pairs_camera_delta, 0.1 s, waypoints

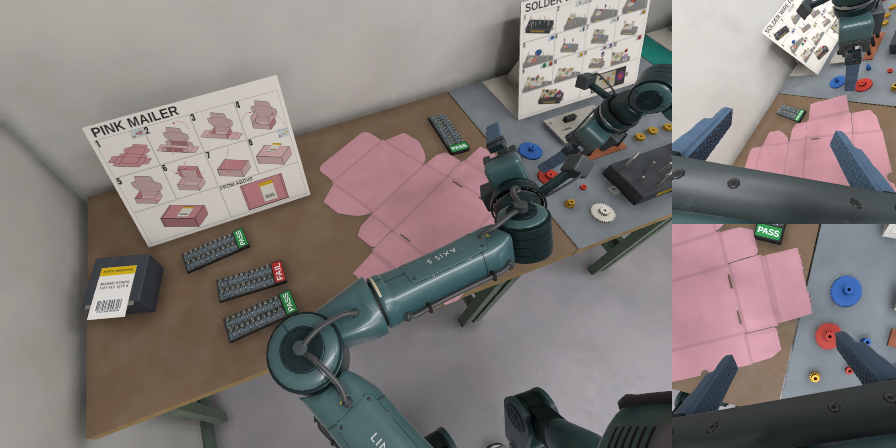R 486 -158 795, -19 31 93, 71 -62 35, 110. L 290 -108 616, 27 -57 77, 55 75 36, 110. Base. Camera 1572, -5 -53 -85

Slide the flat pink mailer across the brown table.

R: position x=+0 y=-1 z=+0 rotation rx=+0.2 ry=-0.5 rz=-0.4 | L: position x=-27 y=+31 z=+24 rotation rx=-13.8 ry=+5.5 rz=-24.6 | base forward=+0 left=+0 turn_left=+0.0
